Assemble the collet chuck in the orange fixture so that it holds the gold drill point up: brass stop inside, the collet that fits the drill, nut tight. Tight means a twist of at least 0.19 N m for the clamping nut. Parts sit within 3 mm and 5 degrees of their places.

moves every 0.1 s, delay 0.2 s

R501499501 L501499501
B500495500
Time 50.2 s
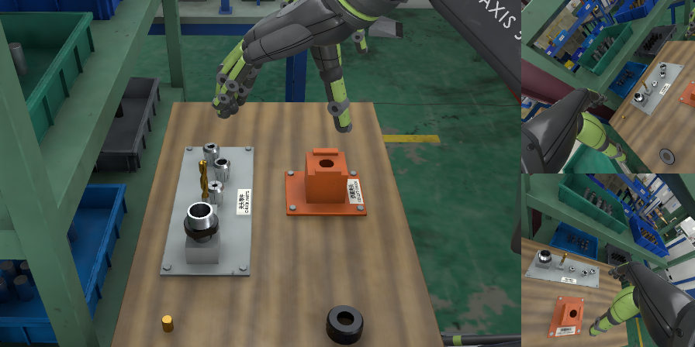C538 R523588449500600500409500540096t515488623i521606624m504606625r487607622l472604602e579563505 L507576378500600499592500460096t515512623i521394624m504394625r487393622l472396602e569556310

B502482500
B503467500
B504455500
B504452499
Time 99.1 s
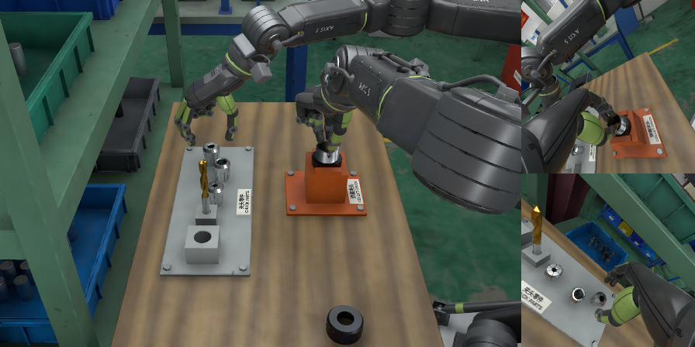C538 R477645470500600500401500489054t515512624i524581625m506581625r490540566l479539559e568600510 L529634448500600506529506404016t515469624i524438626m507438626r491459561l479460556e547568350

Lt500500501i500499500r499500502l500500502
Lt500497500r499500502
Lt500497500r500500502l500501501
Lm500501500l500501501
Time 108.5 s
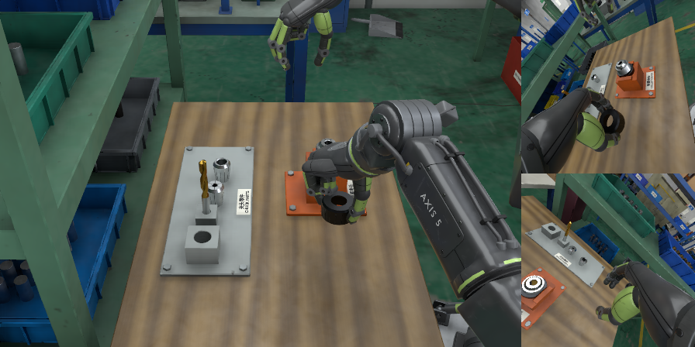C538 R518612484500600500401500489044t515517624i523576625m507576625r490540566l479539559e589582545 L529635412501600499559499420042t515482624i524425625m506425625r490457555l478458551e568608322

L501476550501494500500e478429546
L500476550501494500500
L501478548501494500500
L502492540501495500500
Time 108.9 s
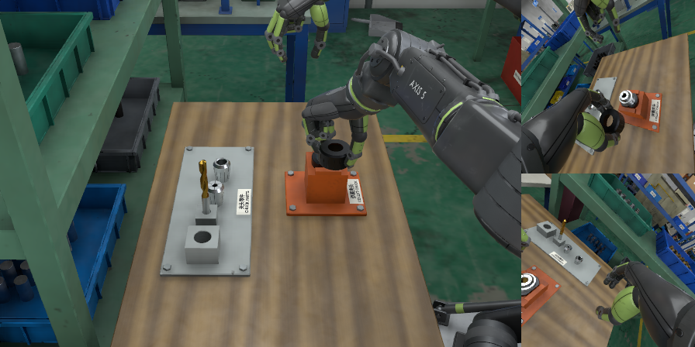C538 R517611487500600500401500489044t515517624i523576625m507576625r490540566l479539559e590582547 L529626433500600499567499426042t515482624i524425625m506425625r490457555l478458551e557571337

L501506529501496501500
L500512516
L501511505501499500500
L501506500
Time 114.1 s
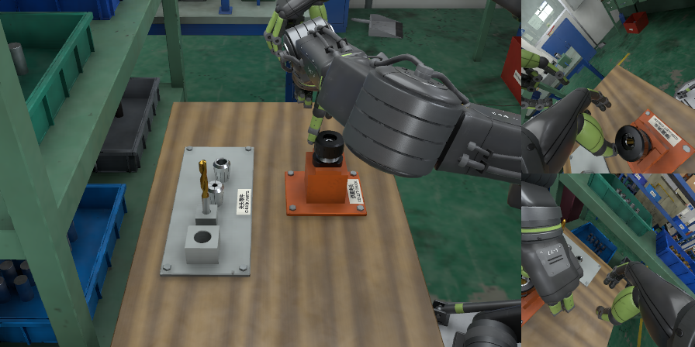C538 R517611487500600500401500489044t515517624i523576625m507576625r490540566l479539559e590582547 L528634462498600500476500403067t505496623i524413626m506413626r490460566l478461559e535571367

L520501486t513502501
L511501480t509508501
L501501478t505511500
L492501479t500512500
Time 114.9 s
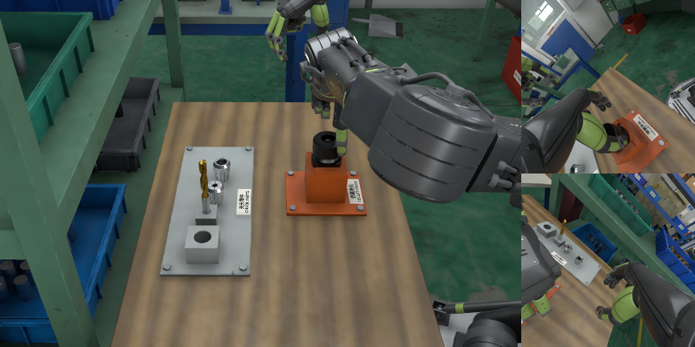C538 R517611487500600500401500489044t515517624i523576625m507576625r490540566l479539559e590582547 L533635453499600500477500403067t524495624i524413626m506413626r490460566l478461559e539572358

L490499518t492496500
L498498521t491492500
L508499522t495489500
L517499517t500489500
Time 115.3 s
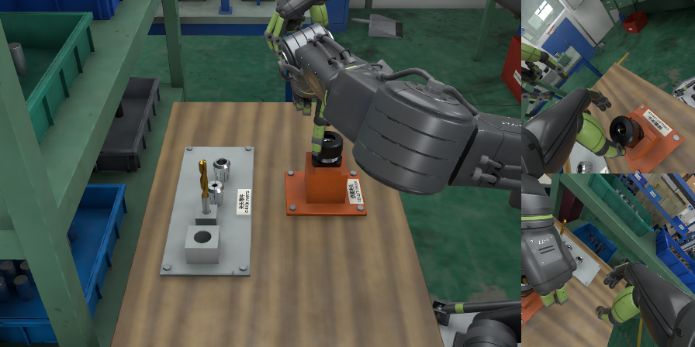C538 R517611487500600500401500489044t515517624i523576625m507576625r490540566l479539559e590582547 L526635457499600500477500403075t514503624i524413626m506413626r490460566l478461560e536572362

L523499508t505490501
L524499499t510492501
L522500489t512498502
L515501482t512505501
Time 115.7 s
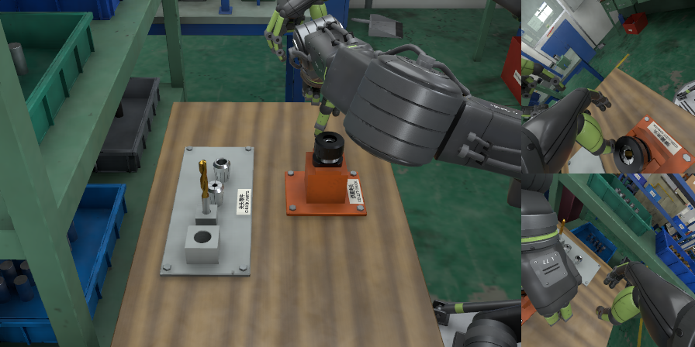C538 R517611488500600500401500489044t515517624i523576625m507576625r490540566l479539559e590581547 L531634464498600501476500403059t504487623i524413626m506413626r490460566l478461559e535569368

L506502477t510511501
L497502477t505515501
L487502482t500516501
L481501489t495513500
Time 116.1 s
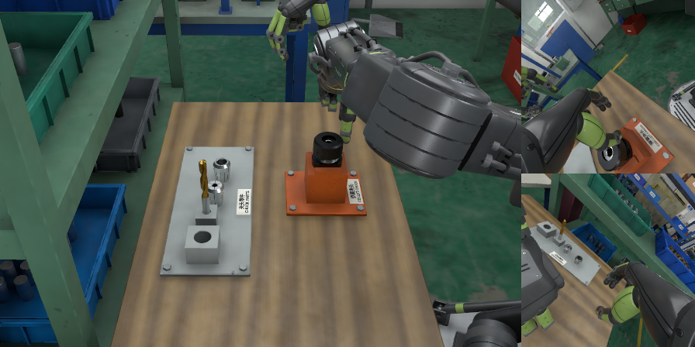C538 R518611488500600500401500489044t515517624i523576625m507576625r490540566l479539559e590581547 L537634457498600500477500403055t522483624i524413626m506413626r490460566l478461559e538569362

L480500498t494509499
L482499507t493504499
L487499515t492498500
L494498520t491495500
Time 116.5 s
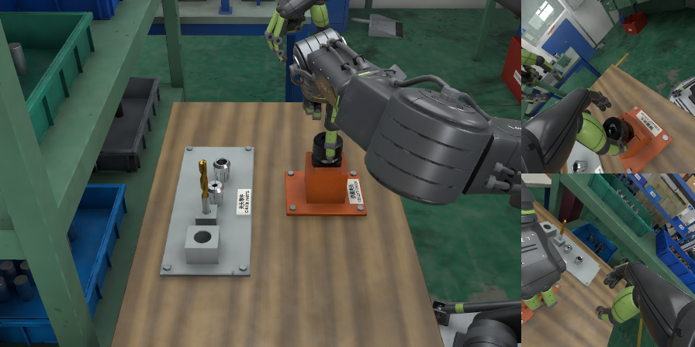C538 R517611487500600500401500489044t515517624i523576625m507576625r490540566l479539559e590582547 L529635453499600500477500403073t521502624i524413626m506413626r490460566l478461559e538572358

L504499522t493491500
L513499520t499489500
L520499513t504490501
L524499504t509492501
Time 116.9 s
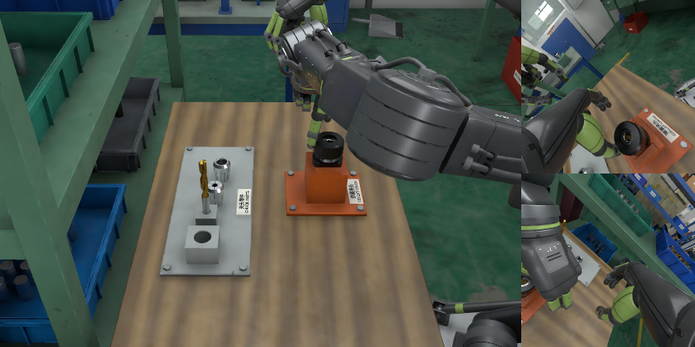C538 R517611487500600500401500489044t515517624i523576625m507576625r490540566l479539559e590582547 L527635461498600500476500403071t507499623i524413626m506413626r490460566l478461560e535571366

L524500493t512495502
L520501484t513502501
L511501478t512509501
L500502477t508513501
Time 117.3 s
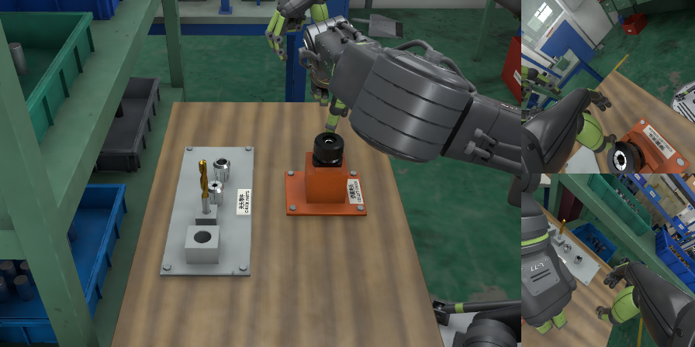C538 R518611488500600500401500489044t515517624i523576625m507576625r490540566l479539559e590581547 L535634463498600501476500403053t510481624i524413626m506413626r490460566l478461560e536568368

L490502479t502515500
L483501485t497513500
L480500495t495509500
L483499501t494504500
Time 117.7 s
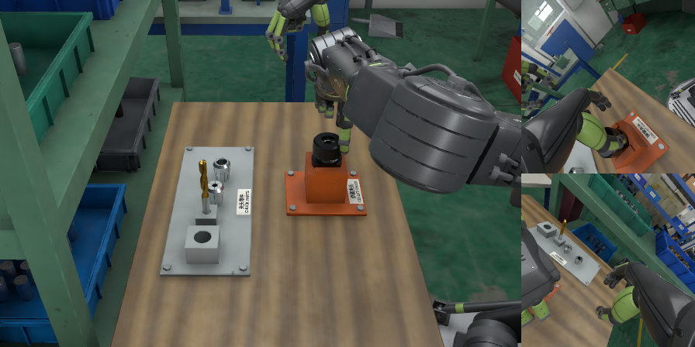C538 R518611487500600500401500489044t515517624i523576625m507576625r490540566l479539559e590582547 L534635454498600501477500403064t524493624i524413626m506413626r490460566l478461560e539570359

L492498503t493499500
Lt493496500
Lt494494500
Lt496492500
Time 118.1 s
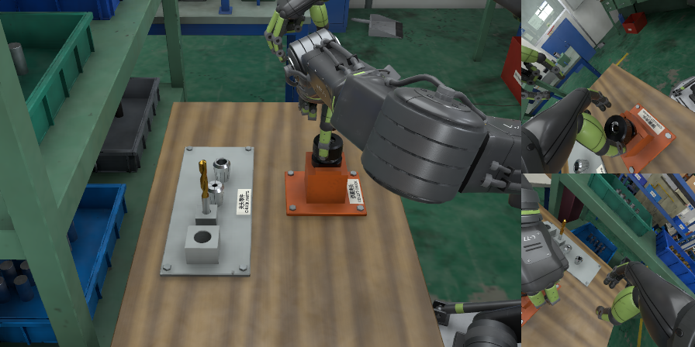C538 R517611487500600500401500489044t515517624i523576625m507576625r490540566l479539559e590582547 L528635453499600500477500403073t517502624i524413626m506413626r490460566l478461559e538573359

L499499503t498491500
L495499510t499491500
L495499517t500491501
L500499521t501490501
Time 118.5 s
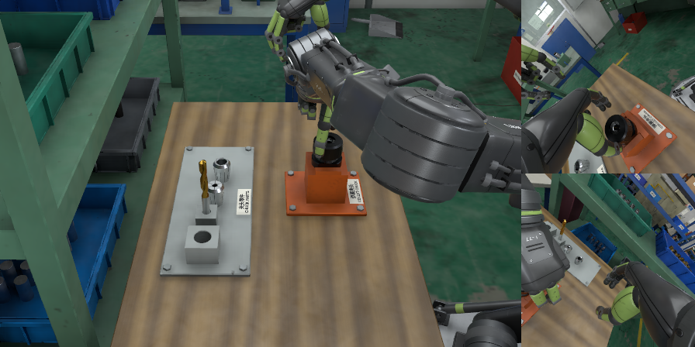C538 R517611487500600500401500489044t515517624i523576625m507576625r490540566l479539559e590581547 L528635454499600500477500403070t513499624i524413626m506413626r490460566l478461560e538572359

L507499520t504489501
L515499516t507489501
L520499510t509492501
L522500501t511496501
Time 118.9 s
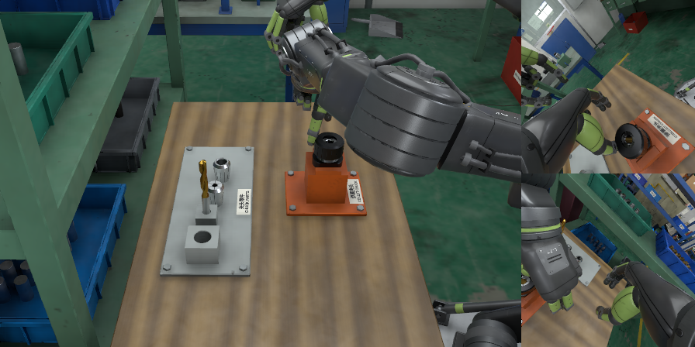C538 R517611488500600500401500489044t515517624i523576625m507576625r490540566l479539559e590582547 L527635462498600500476500403064t507492624i524413626m506413626r490460566l478461560e535571366

L521501493t511502500
L516501486t509507500
L509501481t506510500
L501501479t501511500
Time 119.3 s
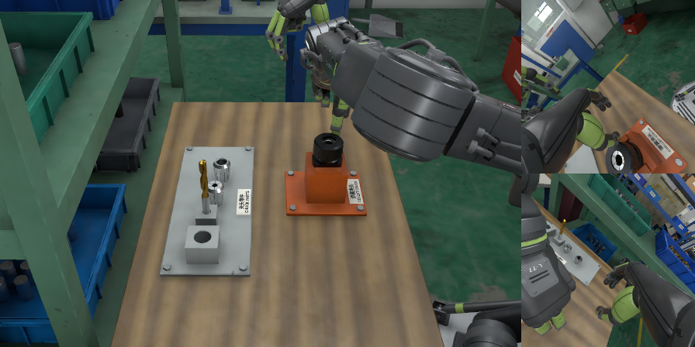C538 R518611488500600500401500489044t515517624i523576625m507576625r490540566l479539559e590581547 L535635462498600500476500403053t518481624i524413626m506413626r490460566l478461560e536568368

L494501480t497513500
L487501485t494513500
L483500492t493508500
L481499500t492504500
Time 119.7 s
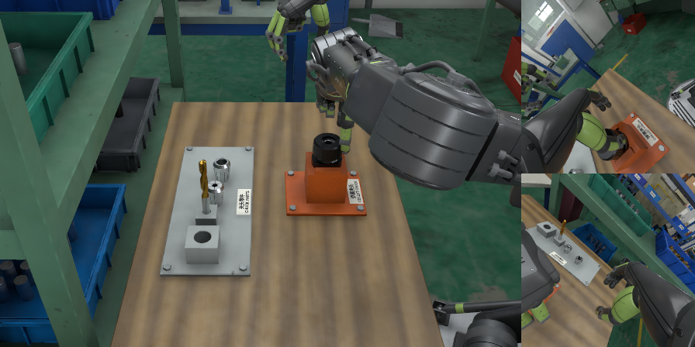C538 R518611487500600500401500489044t515517624i523576625m507576625r490540566l479539559e590582547 L535635454498600501477500403065t523493624i524413626m506413626r490460566l478461560e539570360

L483499507t492499500
L488499514t493495500
L494499518t494493500
L502499520t497491500
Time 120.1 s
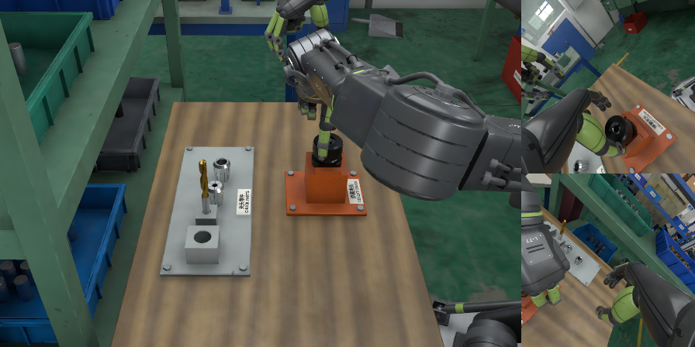C538 R517611487500600500401500489044t515517624i523576625m507576625r490540566l479539559e590582547 L527635454499600500477500403074t517502624i524413626m506413626r490460566l478461560e538572360

L510499519t501490501
L517499514t504490501
L521499507t508491501
L523500499t512494501
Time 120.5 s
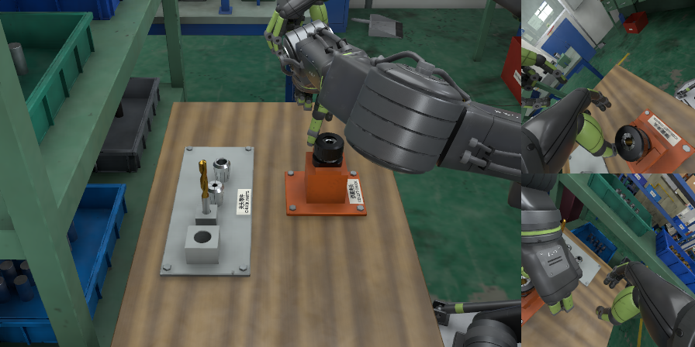C538 R517611487500600500401500489044t515517624i523576625m507576625r490540566l479539559e590581547 L527635462498600501476500403068t505497623i524413626m506413626r490460566l478461560e535570367

L520501493t513500501
L512502493t513505501
Lt509510501
Lt505511501
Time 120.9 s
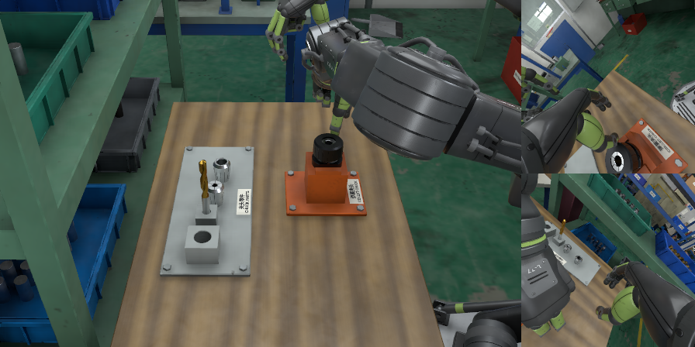C538 R518611488500600500401500489044t515517624i523576625m507576625r490540566l479539559e590581547 L535635463498600501476500403054t514482624i524413626m506413626r490460566l478461560e536567368

Lt501511500
Lt497510500
L501499500t495510499
L506498504t493510499
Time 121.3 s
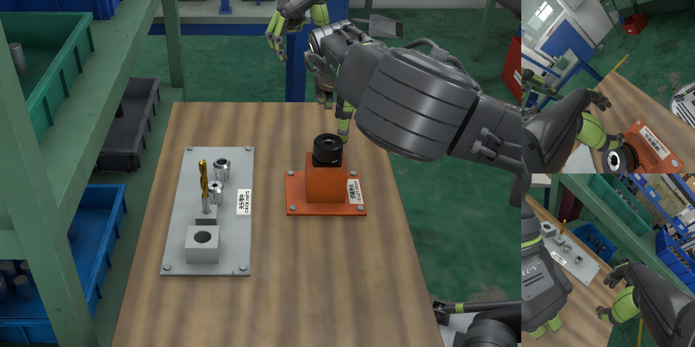C538 R518611487500600500401500489044t515517624i523576625m507576625r490540566l479539559e590581547 L536635462499600501477500403060t523488625i524413626m506413626r490460566l478461560e537567367

L508495506t492510499
L506489504t493506499
L501481500500499500500t496498500m500501500
L495471496500496500500t499489501i500503500m500504500r500500499l501499499
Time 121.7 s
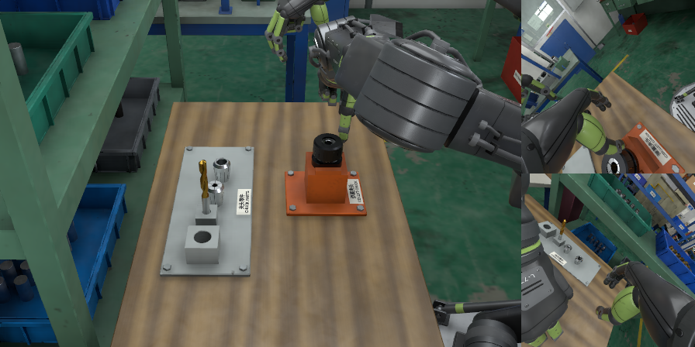C538 R517611487500600500401500489044t515517624i523576625m507576625r490540566l479539559e590581547 L538634464499600500477500403069t517498624i524413626m506413626r490460566l478461560e537566369

L488468491500492500500t501483501i500505500m500506499r500500497l501500497
L478478486500487500500t501499501i500499500m500501500r500500501l500500501
L471490482500483500500t500496500i500503500m500504500r500500501l500500501
L469496480500482500500t500502499i500501499m500501500
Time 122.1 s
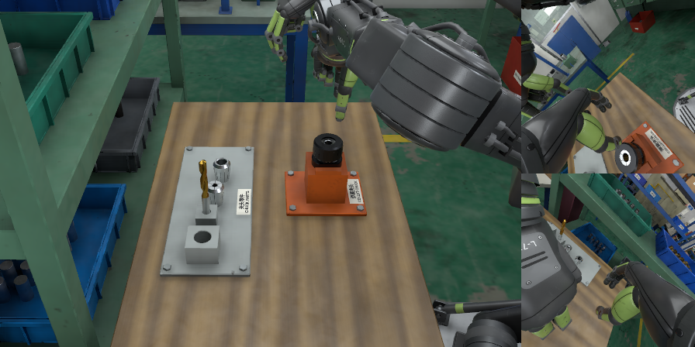C538 R517611487500600500401500489044t515517624i523576625m507576625r490540566l479539559e590581547 L534623462498600500485500401054t515487625i523417626m506417625r490460564l479461558e540563366

L469497480500481500500t500499499i500504500m500503500
L469497480500481500500t500499500i500501500m500502500
L469497481500481500500t500493500i500503500m500505499r500500499l500500499e509494492
L469497481500481500500t500498500i500501500m500501500r499500500l500500501
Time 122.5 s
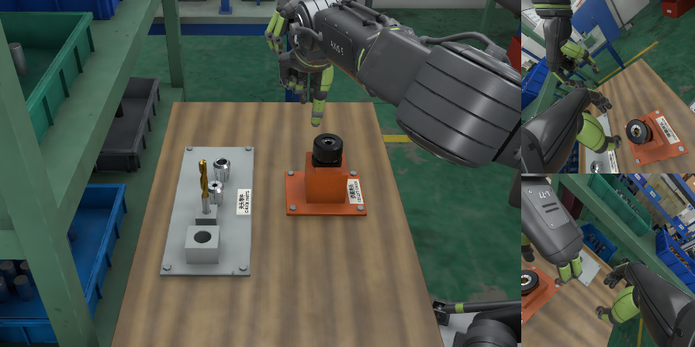C538 R517611487500600500401500489044t515517624i523576625m507576625r490540566l479539559e590581547 L520621453499600501514501401054t515488624i523418625m506419625r490460566l479461559e544562359

L469497480500481500500t500493499i500505499m500503499r500500499l500500499
L469497480499481500500t500499500i500501500m500500501r500500501l500500501
L469497481499481501500t500494500i500503500m500503500r500500499l500500499
L470497482500481501500t500501500i500500501m500500501r500500501l500500501
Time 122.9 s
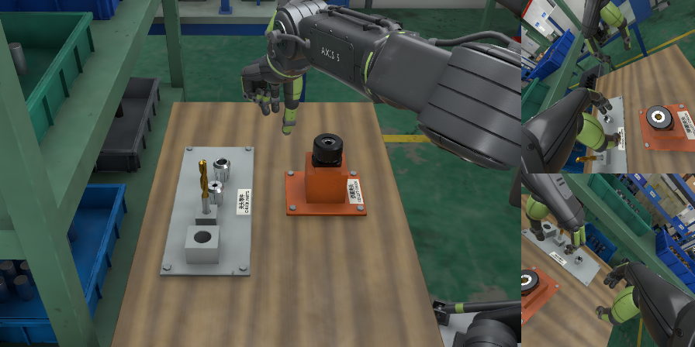C538 R517611487500600500401500489044t515517624i523576625m507576625r490540566l479539559e590581547 L506621444500600501541501409045t515482624i523422625m506423625r490460565l479461559e548560355

L470497481500482500500t500494499i500504500m500503499r500500499l500500499
L469497481500482500500t500501500i500502500m500501500r500500501l500500501
L469497481500481500500t500495499i500503499m500503499r500500499l501500500
L469497481500481500500t500500501i500502500m500501501r500500501
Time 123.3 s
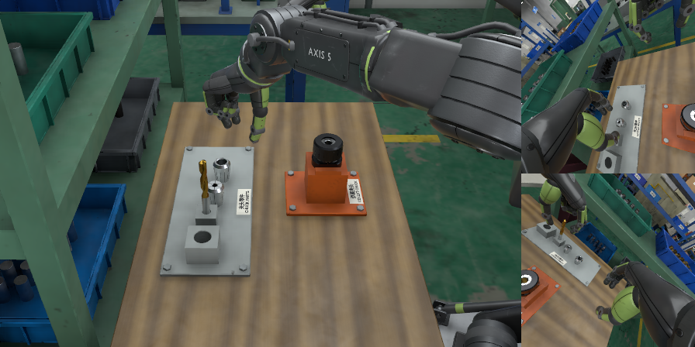C538 R517611487500600500401500489044t515517624i523576625m507576625r490540566l479539559e590581547 L492620435500600501565500424039t515479624i523424625m506425625r490460565l478461559e550558355

L474500484499484501500t500501500m500501500
L485506490499490501500t500496500i500502500m500502500r500500499
L495508496500496500500t500499500i500502500r500499500
L500504499500499500500t500496500m500502500
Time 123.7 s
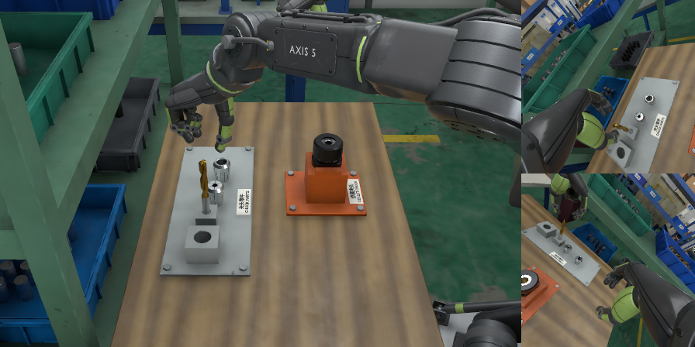C538 R517611487500600500401500489044t515517624i523576625m507576625r490540566l479539559e590581547 L479620428500600500582500443037t515479624i523427625m506426625r490460566l479461559e549556358

Lt500501500i500501500m500502500r500500501
Lt500496500i500502500r500501500
Lt500501500
L501500501t500497500m500501500
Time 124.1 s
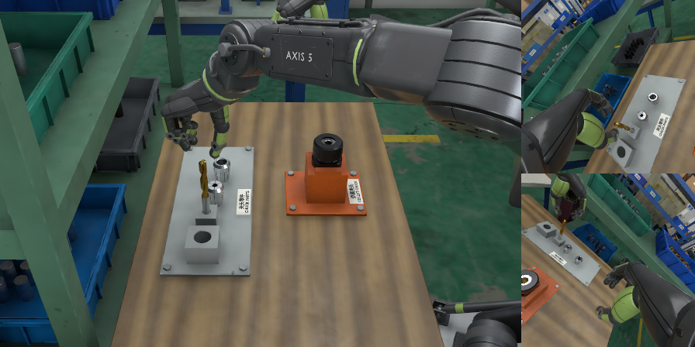C538 R517611487500600500401500489044t515517624i523576625m507576625r490540566l479539559e590581547 L478622427500600500583500445031t515475624i523429625m506429625r490460566l479461559e549556359

L501503501t499503500
L501508500t500499500r500499500
L501513500t500495499i500503499m500502499r500499498l500500499
L501516500t500501500i500499500m500499500r500499500l500500501e494508499
L501516500t500497500i500502500m500502500r500500499l500500499e493512497
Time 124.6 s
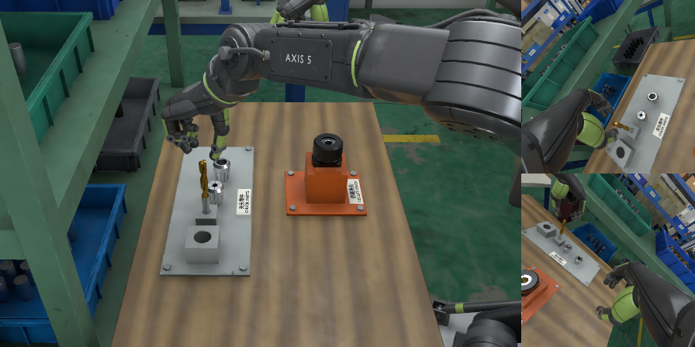C538 R517611487500600500401500489044t515517624i523576625m507576625r490540566l479539559e590581547 L478624427500600500583500445030t515475624i523430625m506430625r490460566l479461559e548556359

L501515500t500499501i500503501m500503501r500500501l500500501e493512496
L502511500e495507498
L502506501t500499500i500501500m500501500e497503501
Li500501500m500501500e499501501
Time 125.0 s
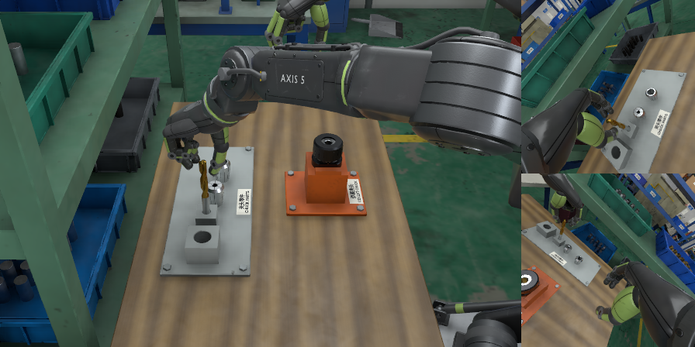C538 R517611487500600500401500489044t515517624i523576625m507576625r490540566l479539559e590581547 L478632427500600500583500445025t515472624i523432625m506432625r490460565l479461559e546560358

hold
L501499500t499498500i500503500m500503500
L501499500t499496500i500505500m500505500
Li500505500
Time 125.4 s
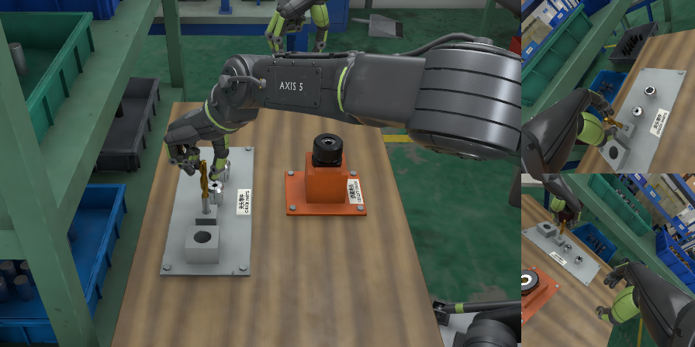C538 R517611487500600500401500489044t515517624i523576625m507576625r490540566l479539559e590581547 L478633427500600500583500445022t516471624i523434626m506434625r490459566l479461560e545561358

Lt500496500i500505500m500505500
Lt500496500i500506500m500505500
Li500506500m500505500
Lt500496500i500506500m500505500
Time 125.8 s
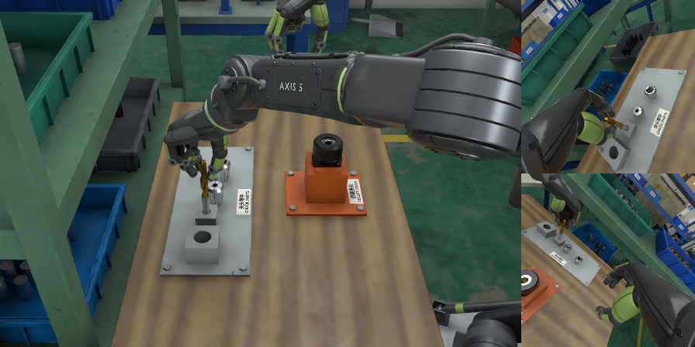C538 R517611487500600500401500489044t515517624i523576625m507576625r490540566l479539559e590581547 L478634427500600500583500445012t515467624i523440626m506439625r490459566l479461560e545561358

Lt500498500i500506500m500505500
Lt500499499i500502499m500501499
Lt501495498i499503498m500502498r500500499l500500499
Lt501492497r500500497l500500497
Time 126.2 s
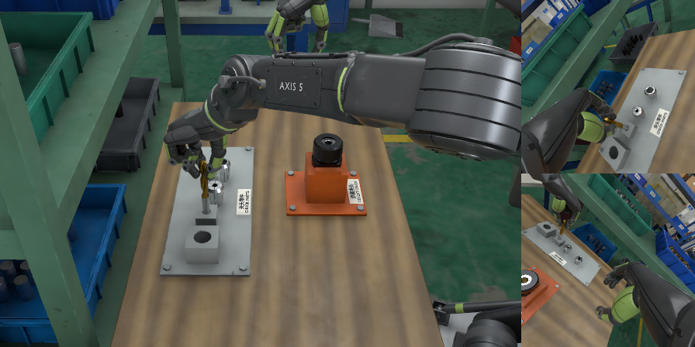C538 R517611487500600500401500489044t515517624i523576625m507576625r490540566l479539559e590581547 L478633427500600500583500445005t515465625i524445626m506444626r490459566l479461560e545561358

Lt501492498i499503499l501500497
Lr500500497
Lt501494499m500503499r500500497l501499498
Lt501495499l500500498
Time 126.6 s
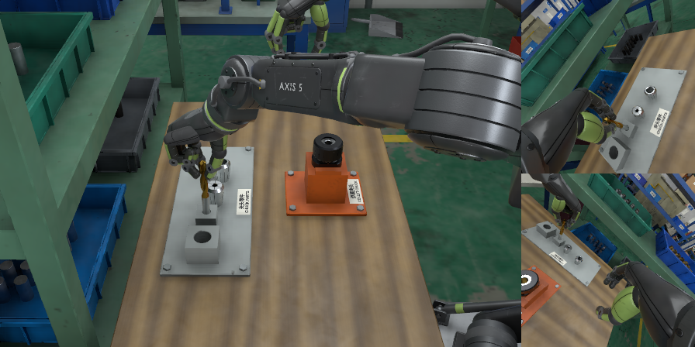C538 R517611487500600500401500489044t515517624i523576625m507576625r490540566l479539559e590581547 L478634427500600500583500445004t515464624i524446626m506444625r490460563l479461557e545561358

Lr500500497l500500498
L501494501
L501488501t501494498r499499498l500499498
L502476501
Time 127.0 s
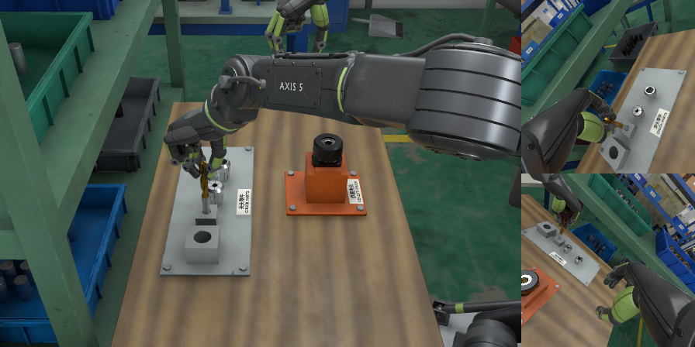C538 R517611487500600500401500489044t515517624i523576625m507576625r490540566l479539559e590581547 L478634427500600500583500445004t515464624i524446626m506444625r491460560l479461555e545561358

L503465501
L515463506500504500500
L530467512499508500500
L540471516499511500500
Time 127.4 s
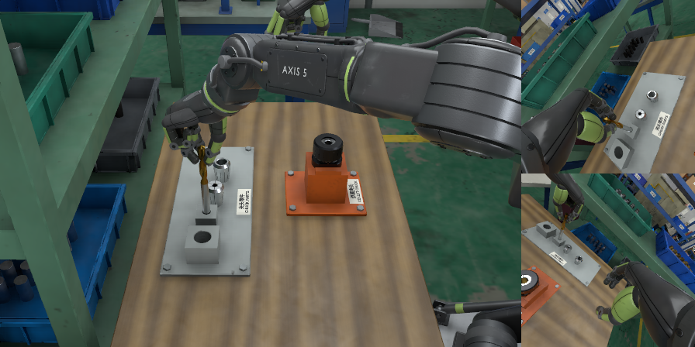C538 R517611487500600500401500489044t515517624i523576625m507576625r490540566l479539559e590581547 L478624427500600500583500445004t515464624i524446626m506444625r490459559l479460553e547559357

L544475518500512500500
L545477519500513500500
L545477519500513500500
L545477519500513499500
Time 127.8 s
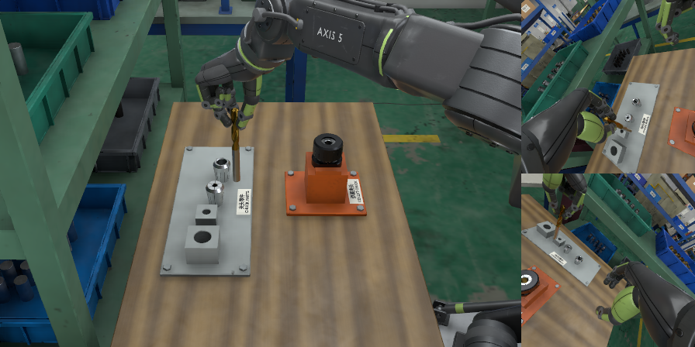C538 R517611487500600500401500489044t515517624i523576625m507576625r490540566l479539559e590581547 L493612433500600500574500433004t515464624i524446626m506444625r490459558l478460553e553556354

L545477519500513499500
L545477519500513500500
L545478519500513500500
L538490516500510499500
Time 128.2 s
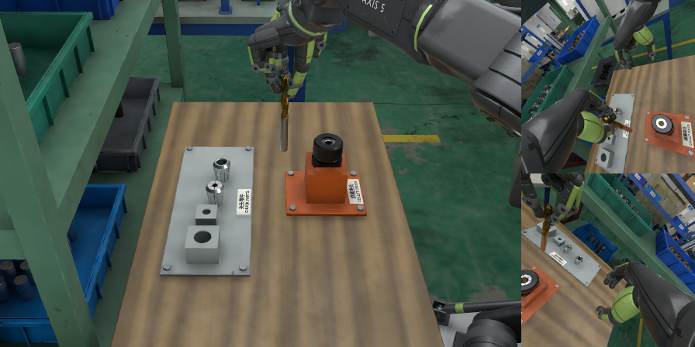C538 R517611487500600500401500489044t515517624i523576625m507576625r490540566l479539559e590581547 L512603441500600500560500420004t515464624i524446626m506444625r490459558l478460553e557553352

L529502513500508499500
L518510508500505499500
L507512503
L501509500
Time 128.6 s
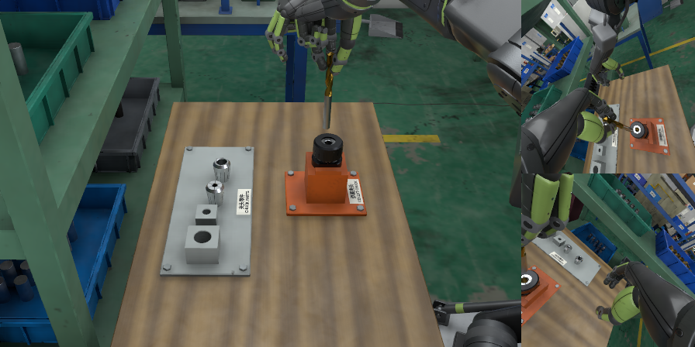C538 R518611487500600500401500489044t515517624i523576625m507576625r490540566l479539559e590581547 L528598448499600500546500411003t515464624i524446626m506444625r490459558l478460553e560550353

L501505500
L501502500
L501501500
hold
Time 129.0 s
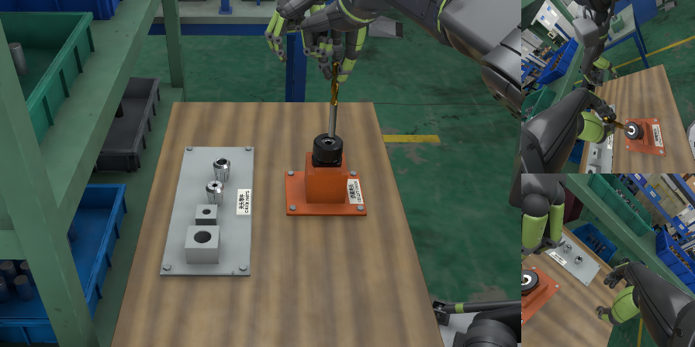C538 R517611487500600500401500489044t515517624i523576625m507576625r490540566l479539559e590581547 L530603449500600500545500411003t515464624i524446626m506444625r490459558l478460553e559551353

hold
hold
hold
L501500501
L501501502
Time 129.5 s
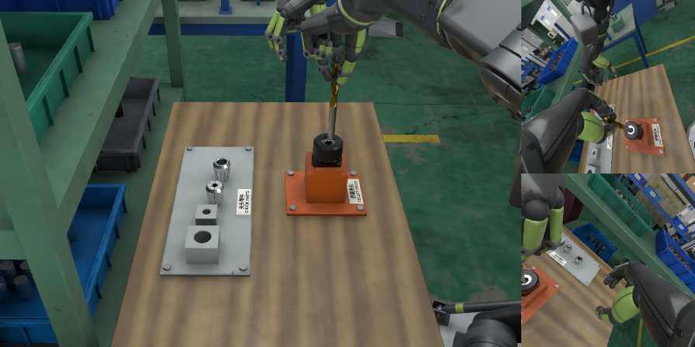C538 R517611487500600500401500489044t515517624i523576625m507576625r490540566l479539559e590581547 L529603449500600500545500411003t515464624i524446626m506444625r490459558l478460553e559551353

L500502502
L499502501
L500501501
L501501501
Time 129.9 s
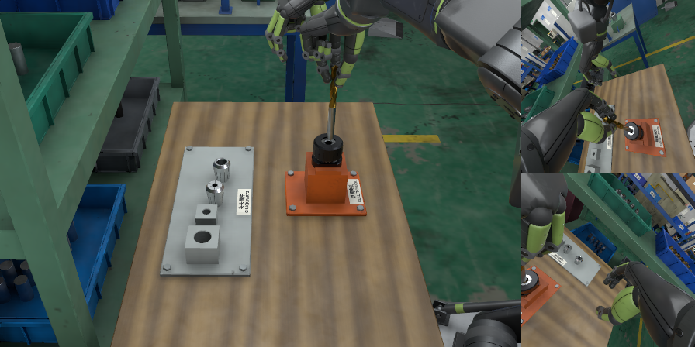C538 R517611487500600500401500489044t515517624i523576625m507576625r490540566l479539559e590581547 L529605449500600500545500411003t515464624i524446626m506444625r490459558l478460553e558551354

hold
L501500500t500495499i499504498r500499499
L501500500
L501501501
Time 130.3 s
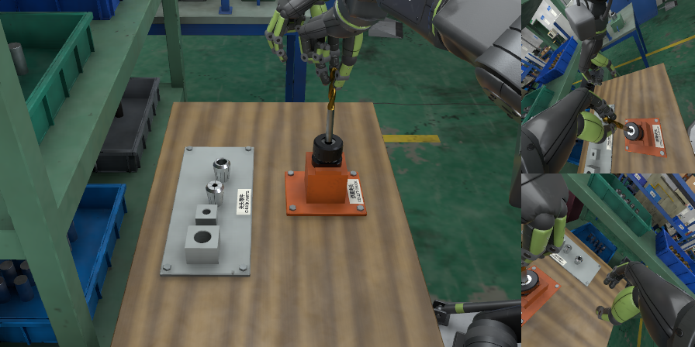C538 R517611487500600500401500489044t515517624i523576625m507576625r490540566l479539559e590581547 L529605449500600500545500411003t515464624i524446626m506444625r490459558l478460553e558551354

L501501501
L502501500
L502501500
L501503500
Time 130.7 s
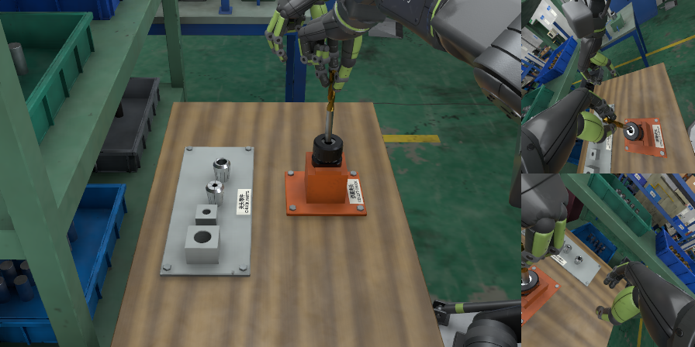C538 R517611487500600500401500489044t515517624i523576625m507576625r490540566l479539559e590581547 L529606449500600500545500411004t515464624i524446625m506444625r490458558l479460553e558551354

L501505499
L501498501
hold
hold
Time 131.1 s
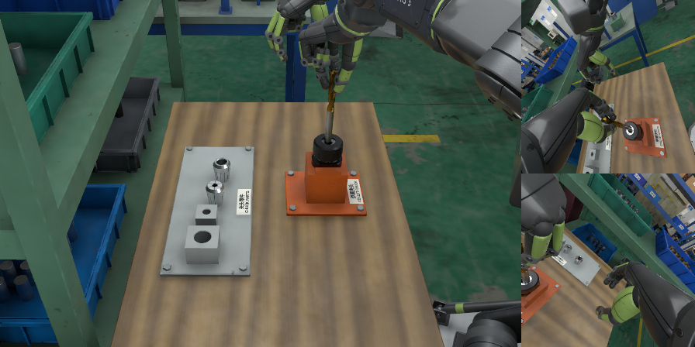C538 R517611487500600500401500489044t515517624i523576625m507576625r490540566l479539559e590581547 L529607449500600500545500411003t515464624i524447625m506445625r490458558l479460553e558551354

hold
hold
hold
L501496499
